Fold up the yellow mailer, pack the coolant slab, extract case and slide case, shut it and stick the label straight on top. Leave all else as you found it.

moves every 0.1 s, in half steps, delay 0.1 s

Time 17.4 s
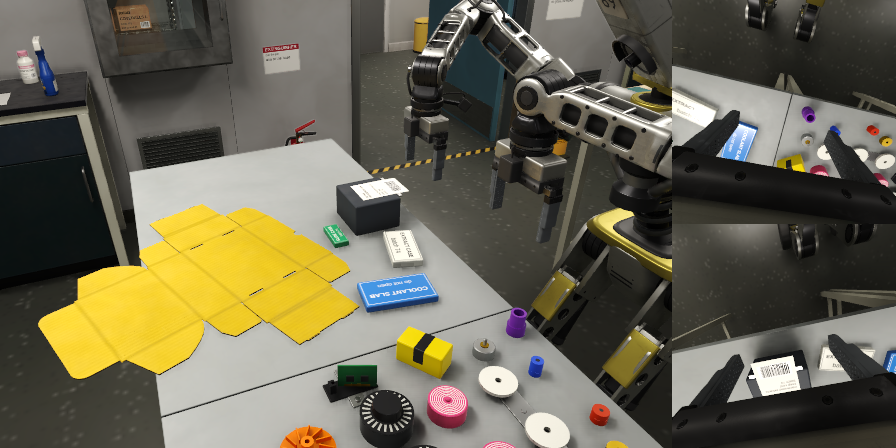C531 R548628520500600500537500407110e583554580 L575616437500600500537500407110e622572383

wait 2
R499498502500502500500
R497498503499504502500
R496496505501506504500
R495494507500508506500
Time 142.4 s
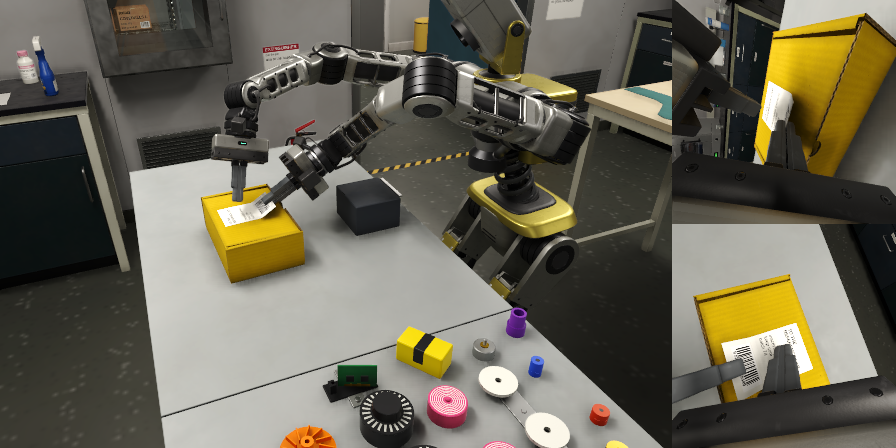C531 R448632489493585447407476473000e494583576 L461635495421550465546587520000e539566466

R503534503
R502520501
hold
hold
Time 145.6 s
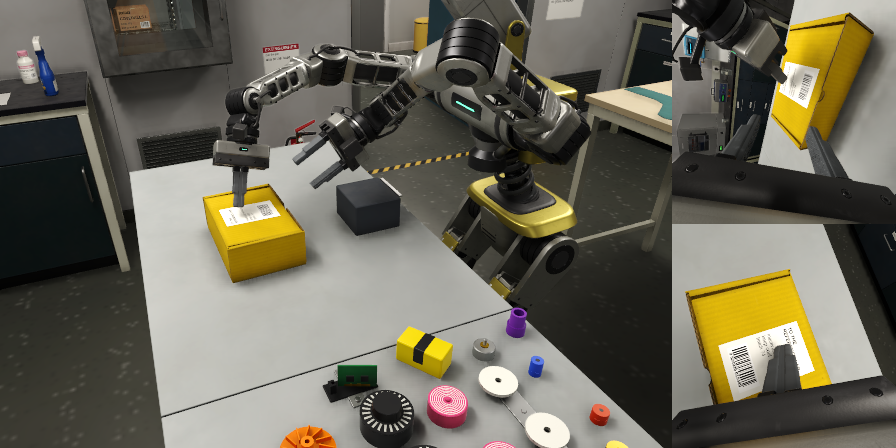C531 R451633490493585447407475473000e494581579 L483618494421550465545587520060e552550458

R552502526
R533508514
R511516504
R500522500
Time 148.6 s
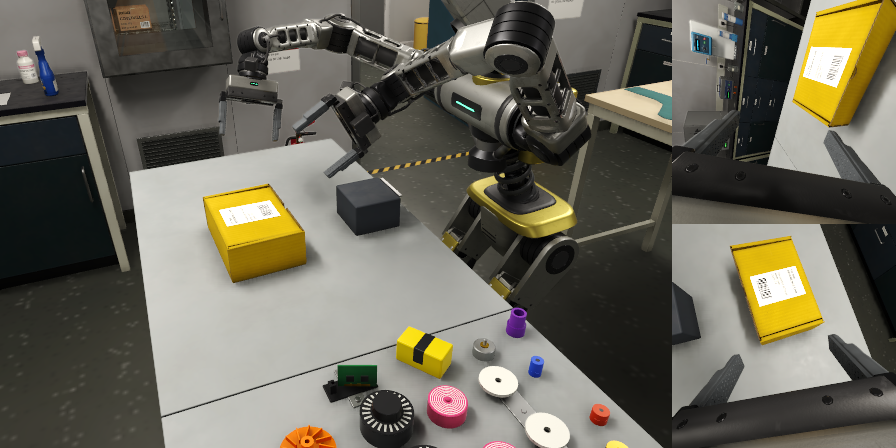C531 R450612531493585447407475473110e501572614 L488601482421550465546587520110e568544447

hold
hold
hold
hold
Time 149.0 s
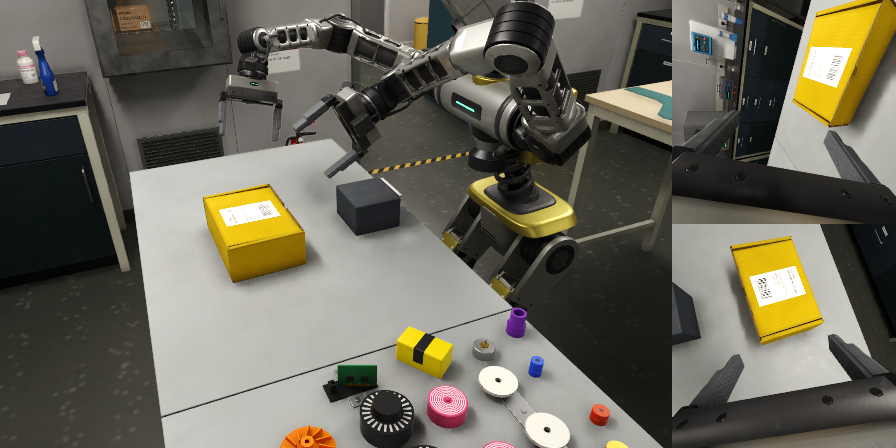C531 R450612531493585447407475473110e501572614 L488601482421550465546587520110e568544447

done
